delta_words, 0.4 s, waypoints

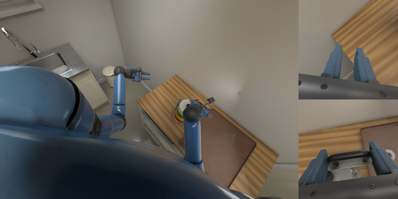R 338 607 308, 62 61 50, 64 -1 -77, 77. L -8 615 564, 82 50 29, -3 53 -85, 26. Base. Camera 1754, 0 86 50, 100 0 0

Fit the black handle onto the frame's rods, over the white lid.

R left 23 up 3 away 2 tipaway 0 close 10 L right 0 B500500500
